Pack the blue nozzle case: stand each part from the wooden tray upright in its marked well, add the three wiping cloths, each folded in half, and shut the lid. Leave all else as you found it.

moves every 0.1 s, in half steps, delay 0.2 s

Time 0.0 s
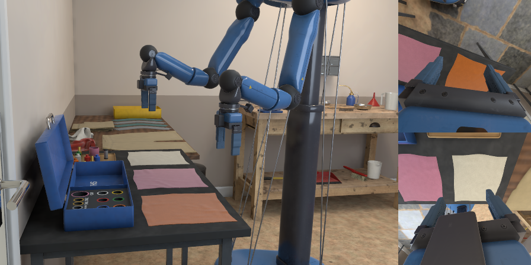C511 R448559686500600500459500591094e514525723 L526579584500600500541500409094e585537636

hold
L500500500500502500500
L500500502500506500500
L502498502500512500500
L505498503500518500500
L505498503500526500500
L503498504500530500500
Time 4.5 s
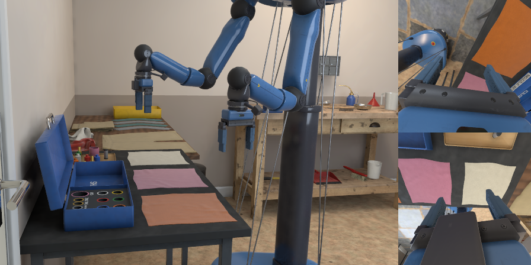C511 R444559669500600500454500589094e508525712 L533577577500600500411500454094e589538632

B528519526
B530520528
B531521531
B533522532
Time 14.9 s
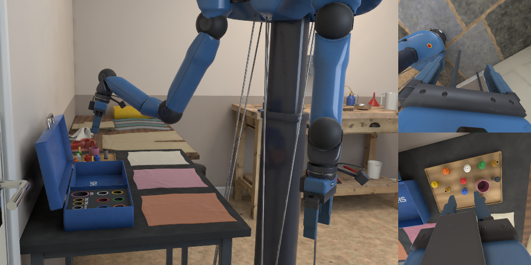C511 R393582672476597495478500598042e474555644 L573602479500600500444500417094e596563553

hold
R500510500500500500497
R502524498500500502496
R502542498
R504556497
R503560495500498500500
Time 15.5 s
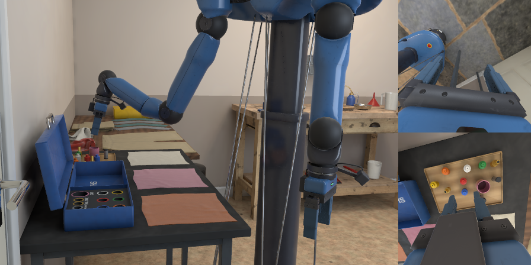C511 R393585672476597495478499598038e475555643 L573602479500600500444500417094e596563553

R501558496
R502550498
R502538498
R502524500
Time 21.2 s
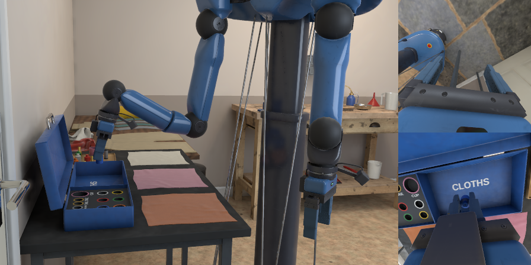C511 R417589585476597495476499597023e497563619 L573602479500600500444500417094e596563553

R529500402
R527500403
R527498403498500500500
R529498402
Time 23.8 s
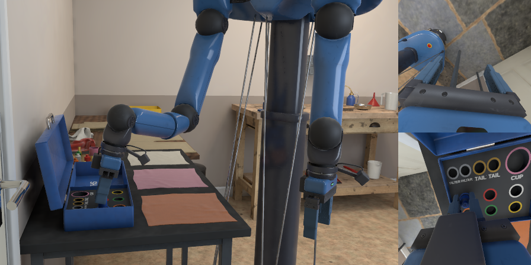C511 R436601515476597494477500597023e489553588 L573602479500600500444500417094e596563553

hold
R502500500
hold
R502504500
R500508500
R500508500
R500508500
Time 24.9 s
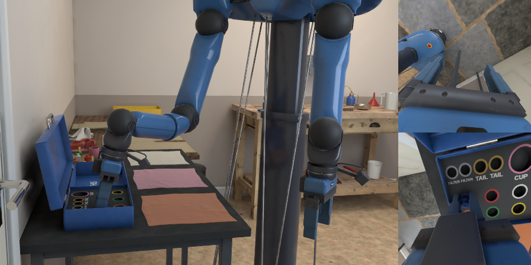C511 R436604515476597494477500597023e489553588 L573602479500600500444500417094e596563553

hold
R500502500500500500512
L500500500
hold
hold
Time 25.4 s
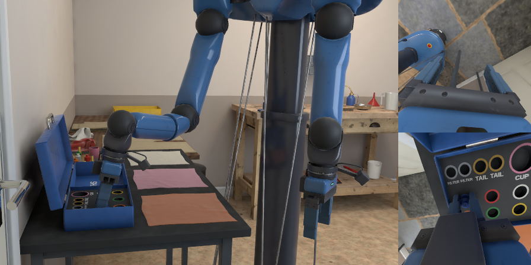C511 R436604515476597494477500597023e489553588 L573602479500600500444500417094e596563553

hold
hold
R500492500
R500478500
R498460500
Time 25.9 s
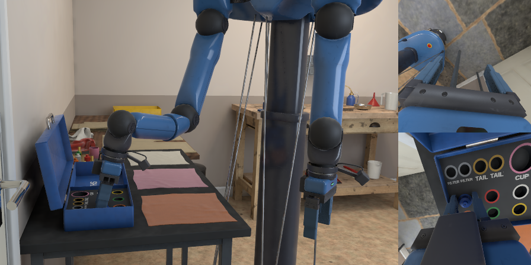C511 R436604515476597494477500597035e489553588 L573602479500600500444500417094e596563553

R497450509
R492458538
R483472570
R475486589
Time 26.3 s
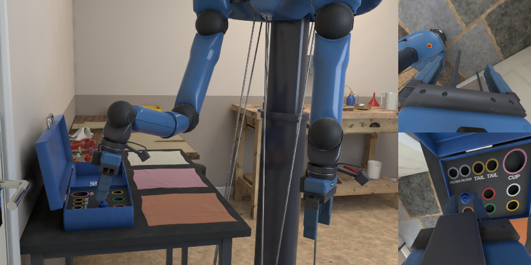C511 R436597516476597494477500597035e489553588 L573602479500600500444500417094e596563553

R473496597
R471500600
R469502598
R467502598
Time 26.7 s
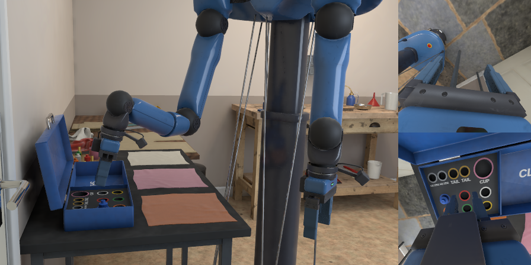C511 R431593534476597494477500597035e491558599 L573602479500600500444500417094e596563553

R465500599
R465500597
R465500597
R465500597
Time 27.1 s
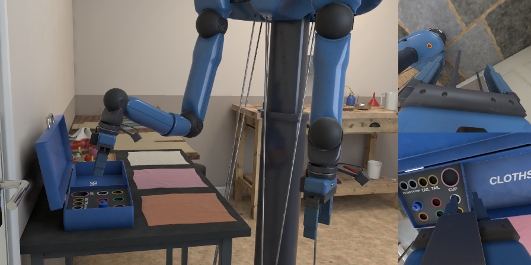C511 R424593556476597494477501597035e494561611 L573602479500600500444500417094e596563553

R467500596
R465500597
R465500597
R465500597
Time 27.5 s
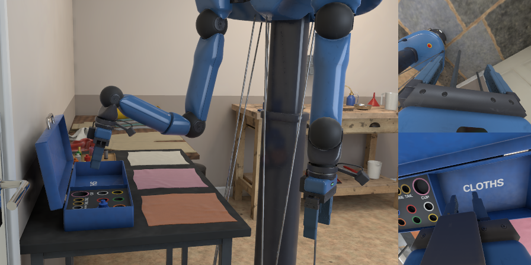C511 R416593578476597494477501597035e496563618 L573602479500600500444500417094e596563553

R465500597
R465500597
R463498597
R463498597
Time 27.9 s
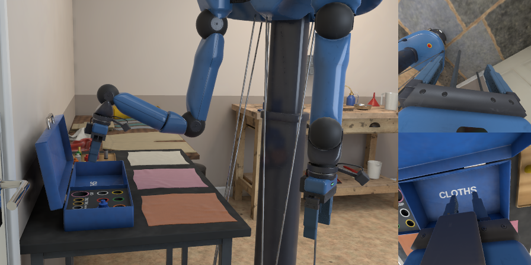C511 R410593597476597494476501597035e496563622 L573602479500600500444500417094e596563553

R464500595
R465500597
R465500597
R465500597
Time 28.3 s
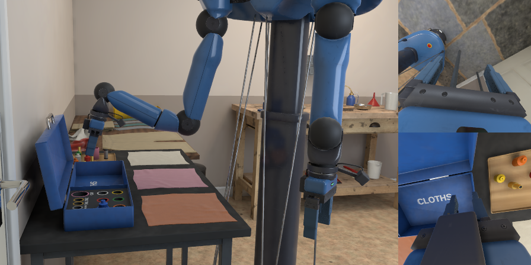C511 R401593621476597494476501597035e490562626 L573602479500600500444500417094e596563553

R465500597
R467500596
R467502596
R468504594
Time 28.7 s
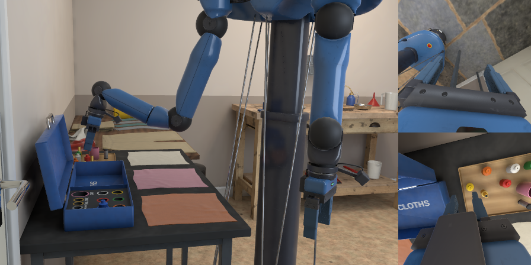C511 R393593643476597494476501597035e482559632 L573602479500600500444500417094e596563553

R471508588
R478528568
R484548543
R493554519
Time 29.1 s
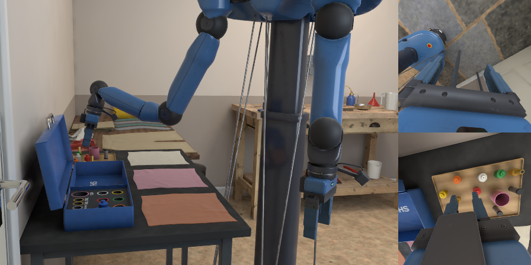C511 R386595663476597494476501597035e473555640 L573602479500600500444500417094e596563553

R499552504
R502544500
R502534500
R500522500
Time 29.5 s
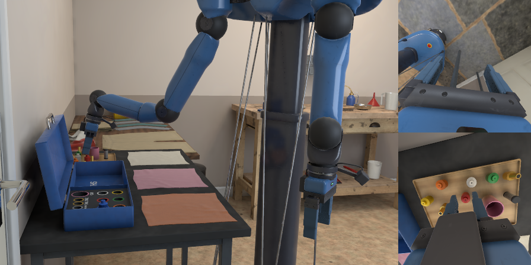C511 R384606670476597494477500597035e472554643 L573602479500600500444500417094e596563553

R500514500
hold
hold
hold
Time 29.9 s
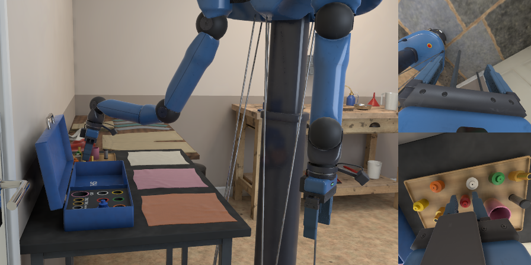C511 R384611670476597494477500597035e472554643 L573602479500600500444500417094e596563553

R500500500500500500495
R500500500
hold
hold
hold
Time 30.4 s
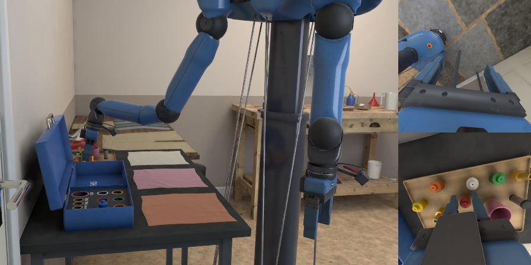C511 R384612670476597494477500597035e472554642 L573602479500600500444500417094e596563553

R500498500500500500495
hold
R500500500500500500495
hold
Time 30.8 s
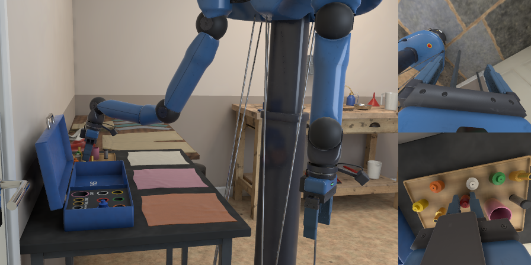C511 R384612669476597494477500597025e472554642 L573602479500600500444500417094e596563553

hold
hold
R500500500500500500495
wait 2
R502490500
R502478500
R500462500
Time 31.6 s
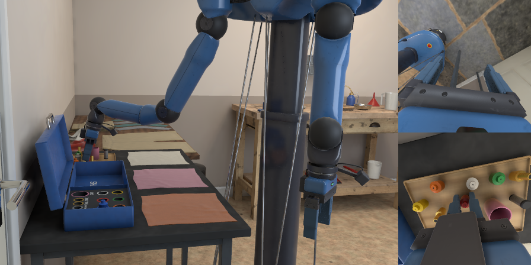C511 R384611669476597494477500597023e472554642 L573602479500600500444500417094e596563553

R500446498
R502430490
R508424476
R518440449
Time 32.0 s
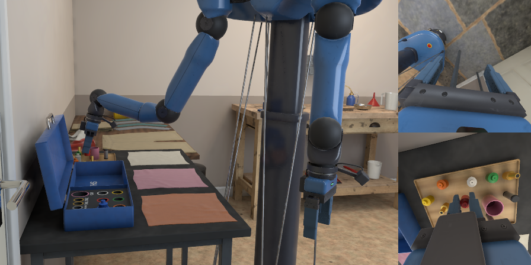C511 R384602669476597494477500597023e472554642 L573602479500600500444500417094e596563553

R526464421
R532482406
R535492403
R536496405
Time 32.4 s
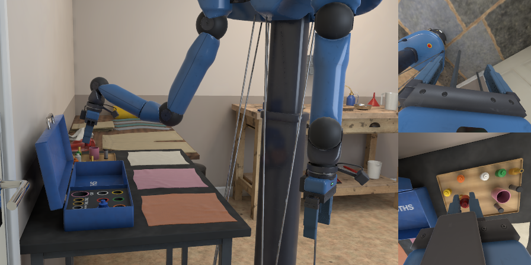C511 R388590656476597495477500597023e475556638 L573602479500600500444500417094e596563553

R536498405
R536500405
R536500405
R536500405
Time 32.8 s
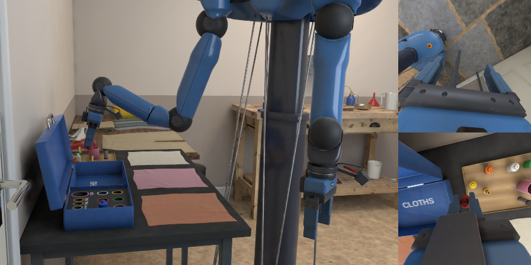C511 R396589634476597495477499597023e484560630 L573602479500600500444500417094e596563553

R536500405
R536500405
R536500405
R536500405
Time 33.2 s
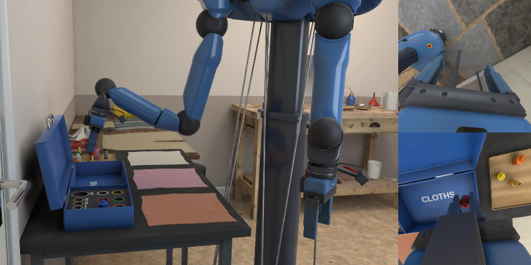C511 R403589616476597495477499597023e491562625 L573602479500600500444500417094e596563553

R536500405
R536500405
R536500407
R536500407
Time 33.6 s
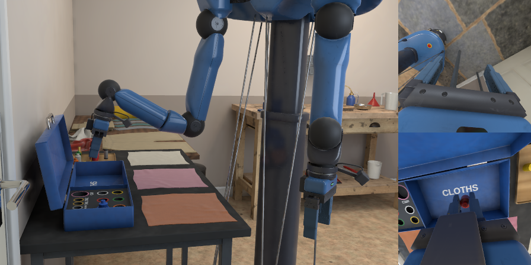C511 R412589592476597495477499597023e495563621 L573602479500600500444500417094e596563553

R536498405
R536498405
R536500405
R534500406
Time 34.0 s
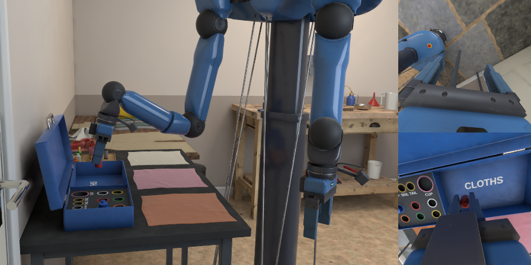C511 R419589574476597495477499597023e496562617 L573602479500600500444500417094e596563553

R534500406
R530502406
R527504411
R523506417
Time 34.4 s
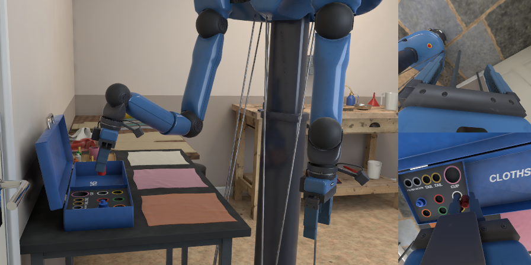C511 R428589550476597495477499597023e493561609 L573602479500600500444500417094e596563553

R519510430
R513524451
R506536471
R502538488
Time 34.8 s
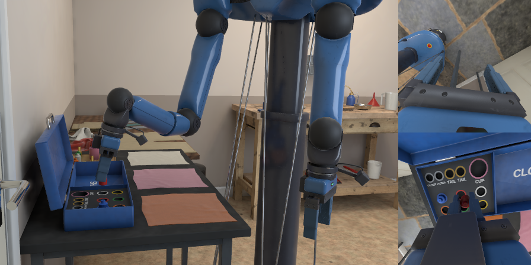C511 R432592533476597495477500597023e491558599 L573602479500600500444500417094e596563553

R500530498
R500522502
R500512502
R502506500
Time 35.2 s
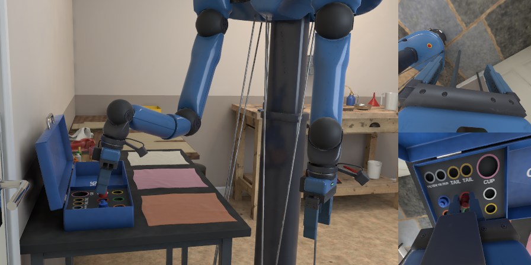C511 R432599530476597494477500597023e491557598 L573602479500600500444500417094e596563553

hold
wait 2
R498500502
R499500504
R499502504
